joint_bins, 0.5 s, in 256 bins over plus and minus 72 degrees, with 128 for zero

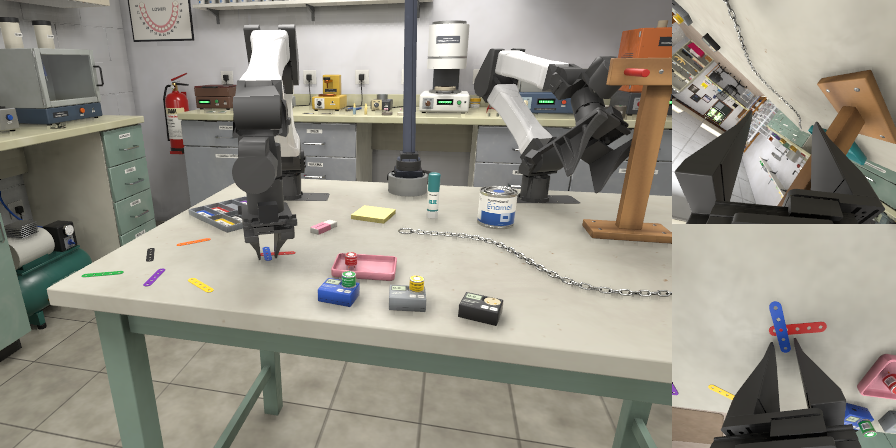R joints 5 39 77 64 90 -12, 449 -272 12, 0 0 -100, -30 96 0, 25. L joints -22 -54 154 28 68 19, 286 308 106, 82 -8 -57, -25 84 -48, 75. Camera 1179 -95 322, -94 -7 -33, -7 100 -1

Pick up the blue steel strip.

128 134 119 136 129 128 5 128 128 128 128 128 128 255
